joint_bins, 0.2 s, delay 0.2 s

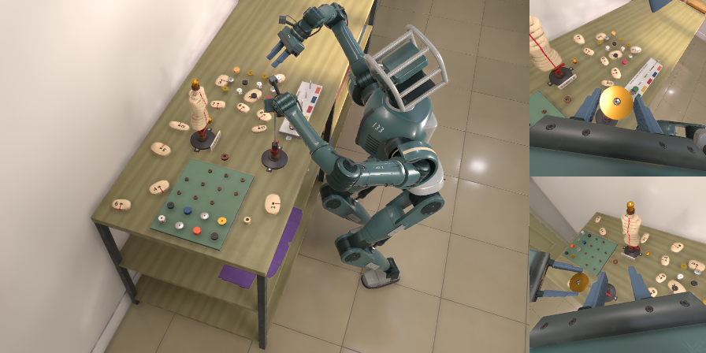R joints 147 64 -98 113 -80 84 42, 434 -258 400, 72 13 -68, 17 -98 0, 37. L joints 114 16 -87 82 -50 58 -25, 450 -122 310, -1 -73 -68, -100 1 0, 57. Torso joints 247. Base. Camera 742 1203 1585, -12 -61 -78, -98 19 0

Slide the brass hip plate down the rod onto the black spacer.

128 128 128 128 128 128 128 87 118 131 121 139 119 115 128 109 128 128 128 128
